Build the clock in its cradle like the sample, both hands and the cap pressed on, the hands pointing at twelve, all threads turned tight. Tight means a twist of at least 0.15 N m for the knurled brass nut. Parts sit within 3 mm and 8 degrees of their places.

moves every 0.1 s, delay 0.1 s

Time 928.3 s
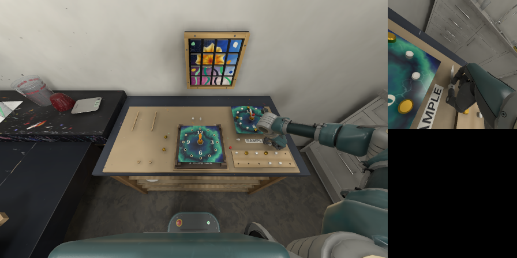C554 R602660340500600500599500489004t518532607i518559608m507544565r490542558l479541553e609564282 E500554

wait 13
R499497499
R499495499
R499492500
R498491499500499500500
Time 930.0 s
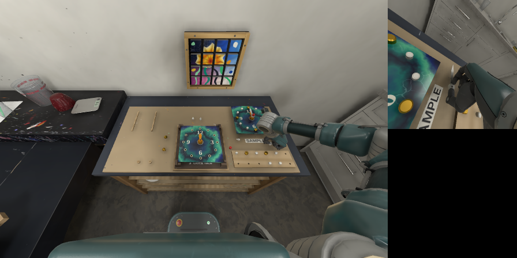C554 R602658340500600500599500489004t518532607i518559608m507544565r490542558l479541553e609564281 E500554

R492492499500497500500
R485495499500494500500e498496504
R477495500500491500500
R471494499500488500500
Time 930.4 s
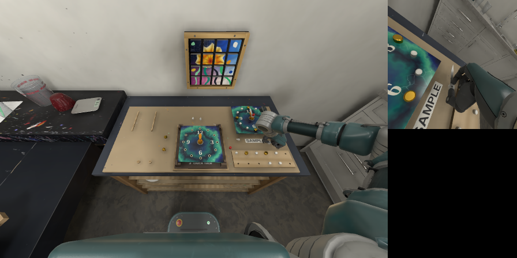C554 R597656340500600500600500497004t518532607i518559608m507544565r490542558l479541553e609562282 E500554

R465493498500485500500
R460493499501483500500
R456492499501482500500e493499510
R455492499500482500500e491497513
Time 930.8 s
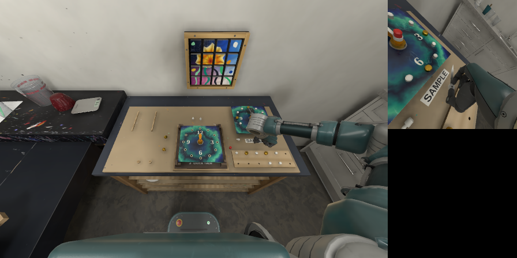C554 R582653340500600500598500520004t518532607i518559608m507544565r490542558l479541553e607562285 E500554

R455492499500481500500e490496514
R456493499500481500500
R456492499500481500500
R455492499500482500500
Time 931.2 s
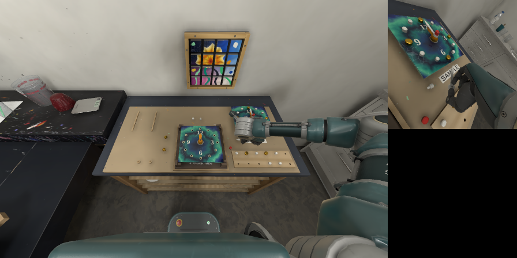C554 R564650340500600500589500545004t518532607i518559608m507544565r490542558l479541553e603561291 E500554

R455492499500481500500e485497517
R455492499500481500500e483496518
R455491499500481500500e484498516
R455492498500481501500e482498516
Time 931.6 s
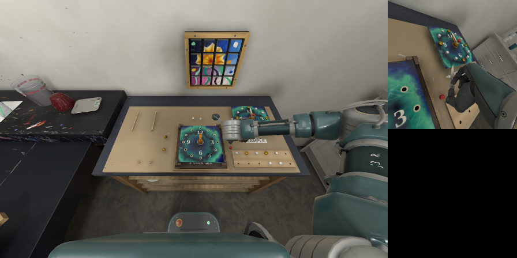C554 R548647340501600500576500565004t518532607i518559608m507544565r490542558l479541553e598560296 E500554

R455492498500481501500
R456492499500482500500
R455492499500482500500
R456492499500481500500e479497515
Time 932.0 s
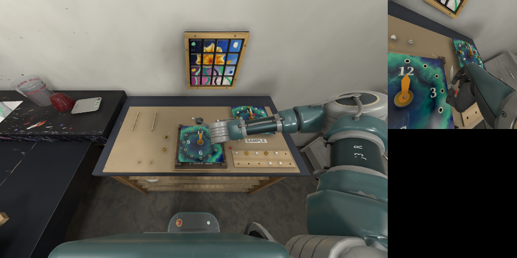C554 R530644340500600500556500583004t518532607i518558608m507544565r490542558l479541553e590560303 E500554

R459493499500482501500e479493514
R463493499500484501500
R469494499500487500500
R474495500501490500500
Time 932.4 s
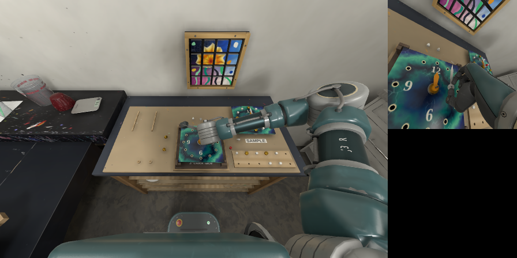C554 R513641340500600499533500594004t518532607i518558608m507544565r490542558l479541553e580558310 E500554

R481497499501492500500
R486498499500494501500
hold
R497499499
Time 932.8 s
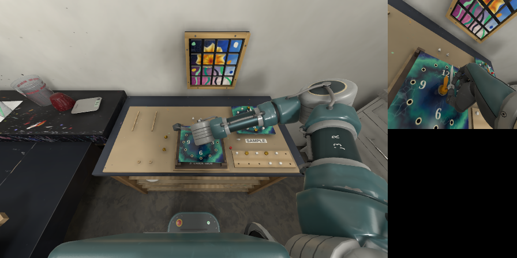C554 R507641340500600500525500597004t518532607i518558608m507544565r490542558l479541553e577558311 E500554

hold
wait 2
Re503506498
R499499499e507521494
Re512532490
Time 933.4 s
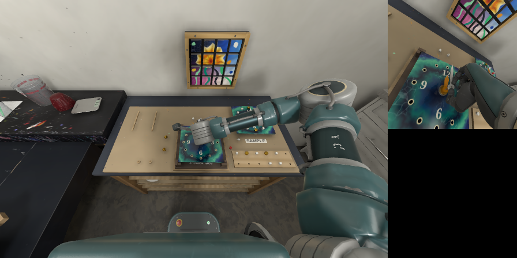C554 R507641340500600500525500597004t518532607i518558608m507544565r490542558l479541553e578561311 E500554

Re513538487
R500500500e510538486
R500500500501500499500e508539485
Re505539484
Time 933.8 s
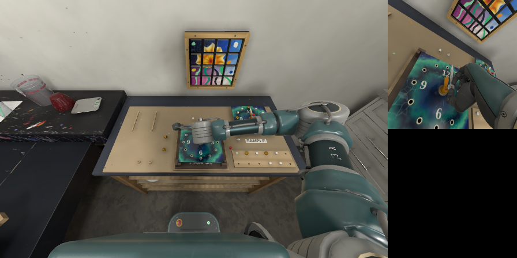C554 R507640340500600499525501597004t518532607i518558608m507544565r490542558l479541553e582576305 E500554

Rt500503497e504538483
Re502536482
Rt500503498m500501500e499535482
Rt500502498i501496498e497535481
